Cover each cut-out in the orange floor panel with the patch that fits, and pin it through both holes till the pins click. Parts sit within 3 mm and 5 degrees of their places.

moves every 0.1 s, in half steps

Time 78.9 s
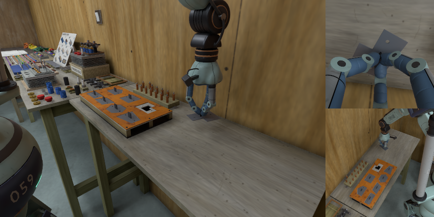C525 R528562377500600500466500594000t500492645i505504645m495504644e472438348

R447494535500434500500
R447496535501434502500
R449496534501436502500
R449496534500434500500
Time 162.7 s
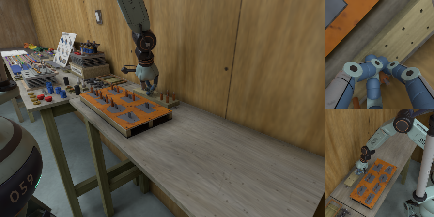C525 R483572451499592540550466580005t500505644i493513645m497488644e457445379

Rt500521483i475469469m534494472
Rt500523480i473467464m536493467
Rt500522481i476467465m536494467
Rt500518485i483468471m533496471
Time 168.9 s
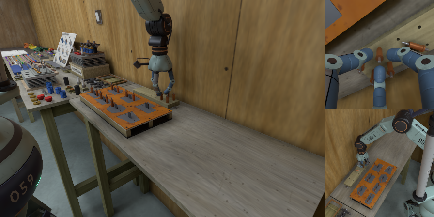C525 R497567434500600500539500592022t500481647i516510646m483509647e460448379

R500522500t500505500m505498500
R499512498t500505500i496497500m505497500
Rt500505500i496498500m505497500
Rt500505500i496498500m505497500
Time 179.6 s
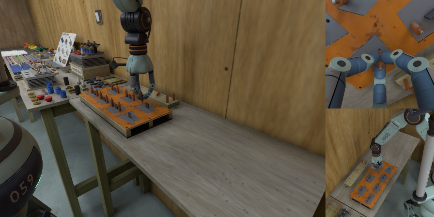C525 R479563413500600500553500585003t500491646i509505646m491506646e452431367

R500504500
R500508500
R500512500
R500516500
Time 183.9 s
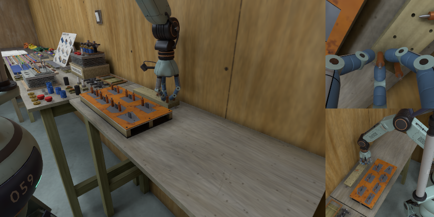C525 R503570427500600500570500572016t500484646i514508646m487508646e464449376

R500504500i497498500m504497500
Rt500504500i497498500m504497500
Rt500504500i496498500m504498500
Rm504498500
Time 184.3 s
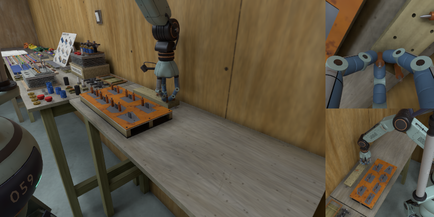C525 R503571427500600500570500572008t500488646i512506646m490505647e464449376

Rt500499500i499500500m501499499
R500498500t500509495i488493492m513492491
R500482500t500518489i477487483m524486481
R499462498t500525484i470483475m531483474
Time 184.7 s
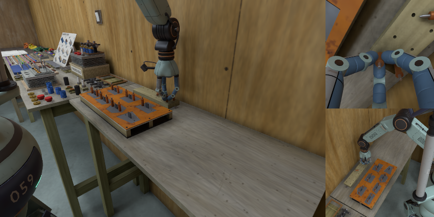C525 R503569427500600500570500571004t500489646i510505645m492504646e463448376

R488438490t500521486i474485479m527485478
R474424476t500516491i480488486m521489485
R453428456t500517490i479487485m522488484
R434448439m523487483
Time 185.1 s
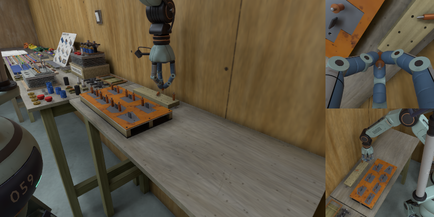C525 R497555422500600500570500572004t500490645i509505645m492504646e457435369

R425468430t500519488i476486481m525486480
R419484426t500522486i473484478m528484477
R418502424t500523485i472484477m529484475
R421516425
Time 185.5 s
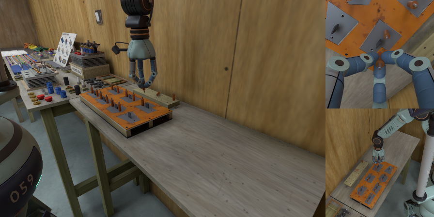C525 R480551406501600500570499572003t500490645i509505645m492504645e448423358

R428534433t500520487i475485480m526485479
R441548445t500518489i478486483m524487482
R462550467t500516491i480488486m521488485
R484540485
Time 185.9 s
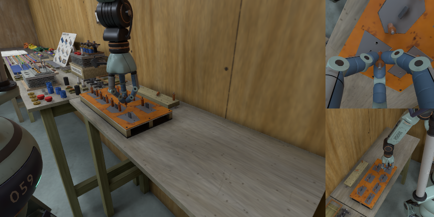C525 R467560395500600500570500571003t500490645i509505645m492504646e446421357

R496522495
hold
R500500500
R500500500
hold
R500502500
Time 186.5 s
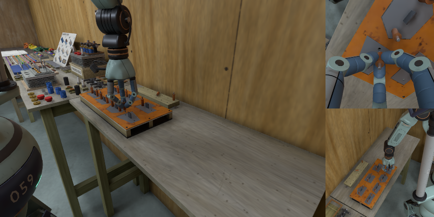C525 R467562394500600500570500571004t500490645i509505645m492504646e447423358

R499506498
R499512498
R499516498
R500518500
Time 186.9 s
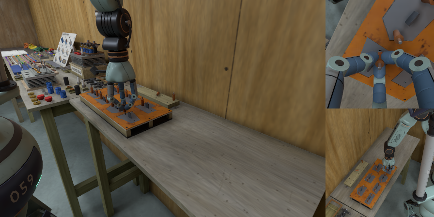C525 R466565394500600500570500572004t500490645i509505645m492504646e448424360

R500520500
R500524500t500517489i479487484m522488483
R498526501t500520488i477485482m525486481
R498524501t500522486i473485479m528485477
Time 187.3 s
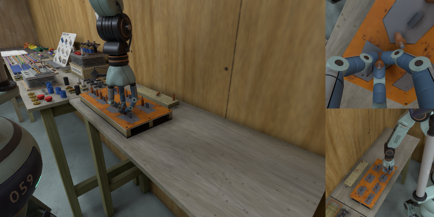C525 R466568394500600500570500571003t500490645i509505645m492504645e450426362

Rt500523485i472484477m529484475
hold
Rm529484476
R498514501
R498506501
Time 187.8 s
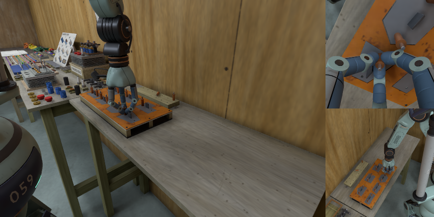C525 R467568394500600500570500572003t500490645i509505644m492504645e450426362

R498498501
R498496501
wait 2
R498500501t500512493i485491490m516491489
R498502501t500499500i499500500m501500500
R498500501t500498500i502501500m498501500
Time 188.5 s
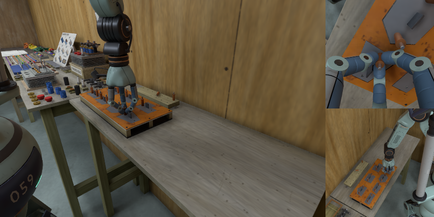C525 R467568394500600500570500571006t500489645i510506645m491505646e450426361

R498496501t500496500i503502500m497502500
R500484500t500494500i505503500m494504500
R500466500t500493501i506503501m493504500
R506446504t500495501
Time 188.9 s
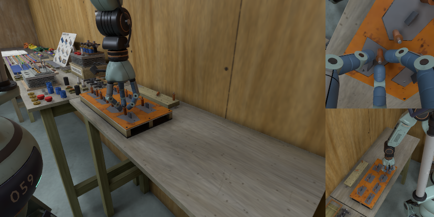C525 R467562394500600500570500571019t500482646i515509646m485508646e448423359

R516436513500502500500m497502501
R539444535500506500500t500499501
R560462557500510500500
R573480569500514500500
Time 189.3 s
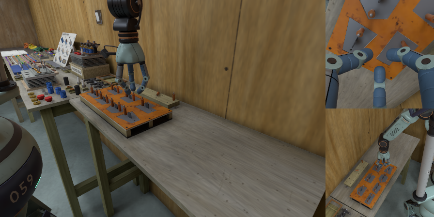C525 R476552403500600500574500568023t500481647i516510646m483510647e446420356

R578492571500518500500
R578500571500520500500
R578506571500522500500
R576512572502522499500
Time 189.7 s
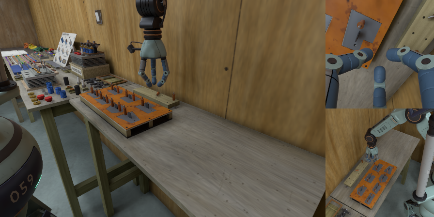C525 R493552418499600499583501555023t500481647i516510646m483510647e454430365

R575520570502520499500
R572528565501518497500
R562534558501516497500
R543534539501512497500
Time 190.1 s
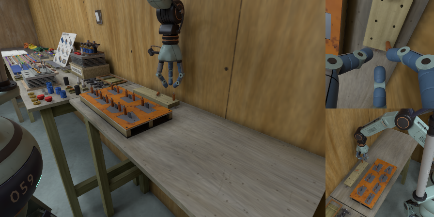C525 R506557430499600499589501545023t500481647i516510646m483510647e462445374

R523530521502508499500
R507518508
hold
hold
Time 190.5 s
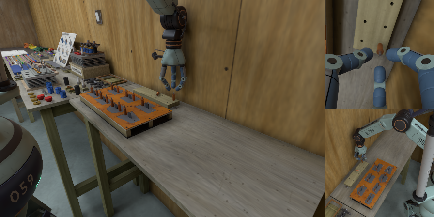C525 R509561433500600500591500542023t500481647i517510646m483510647e464450377

hold
R502510499
R502522499
R502534499
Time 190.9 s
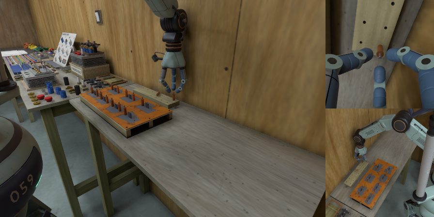C525 R510564433500600500591500542023t500481647i517510646m483510647e465451377

R500538500t500505500i497498501m505497500
R500532500
R500522500t500506500i496497500m505497500
Rt500505500i495497500m505497500
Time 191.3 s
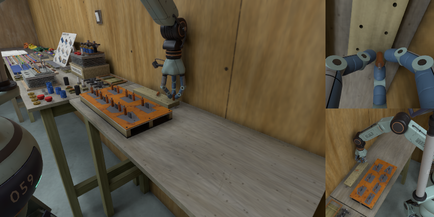C525 R510570433500600500591500542013t500486647i513508647m487507647e466455379

R499504498t500505500i495497500m505497500
Rt500506500i495497500m505497500
Rt500504499i495497499m501499499
Rt500506497i492496495m508495495
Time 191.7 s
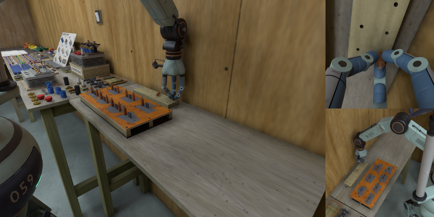C525 R510570433500600500591500542007t500490648i510506648m490506648e466455379

Rt500515491i480489486m521488485
R501498502t500519488i476486482m525485481
R501486502t500518489i478486483m524486482
R499472496
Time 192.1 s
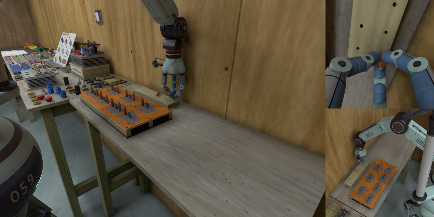C525 R510569433500600500591500542004t500491646i509505646m491505646e466455378

R486460480
R473454463
R459460443500502500500
R451470427500504500500
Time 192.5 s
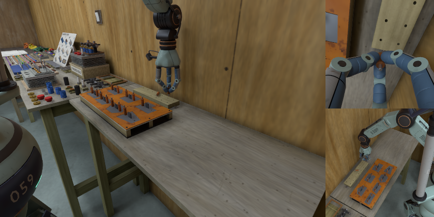C525 R503560424500600501591499541004t500491646i509505646m491505646e462443372

R446482420498504501500t500518488i476486482m525486481
R444490421498506501500t500521486i474485479m528484478
R447502426t500523485i471483476m530483475
R454512434498504501500t500524484i470482474m531482473
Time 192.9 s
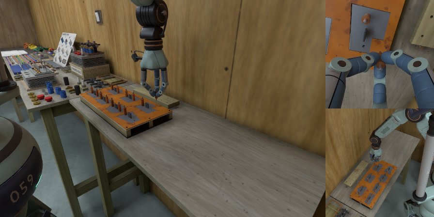C525 R491559407501600500593499538003t500492646i509506646m491505646e456431363

R470520456t500521486i473483477m529483476
R486524480t500516490i478487484m523487483
R495516493
R499506498
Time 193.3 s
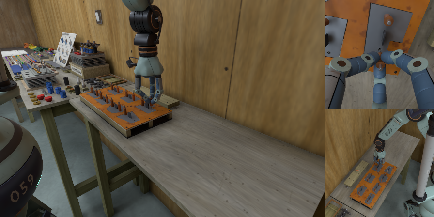C525 R488563402500600500593500537003t500491646i509505646m491505646e456430361

Rt500517490
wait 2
R500502500
R500506500
R500512500
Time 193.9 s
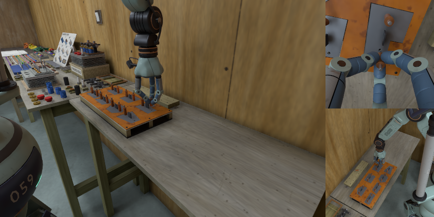C525 R488563402500600500593500537003t500491646i509505646m491505646e456430362

R500516500
R500518500
R500520500
R500526500t500519488i475485481m526485480
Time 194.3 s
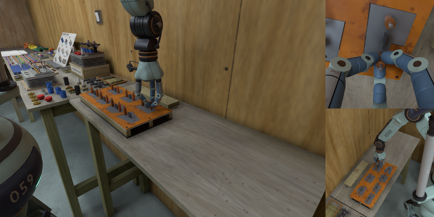C525 R488566402500600500593500537003t500491646i509505646m491505646e458432363

R500528500t500522486i472484477m528484477
R500526500t500524484i470482474m531482474
hold
hold
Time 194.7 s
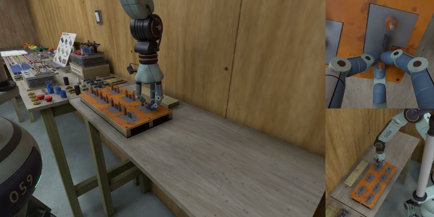C525 R488568402501600500593499537003t500492646i508505646m491505646e459433364

hold
R500506500
R500498500
R500496500
hold
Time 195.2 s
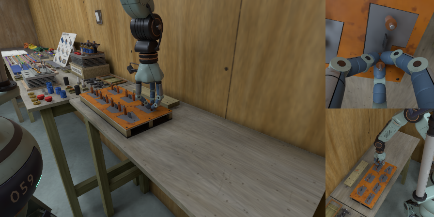C525 R488568402500600500593500537003t500491646i509505646m491505646e458433363

Rt500519488i476486481m525485480
Ri475485481m526485480
Rt500516491i479488486m521488485
R499500503t500506497i492496496m508496496
R499502503t500499500i501500500m499500500
R500500500t500497500i503501500m498501500
R500498500t500500499i500500499m501500499
R500496500t500499499i501501499m499501499
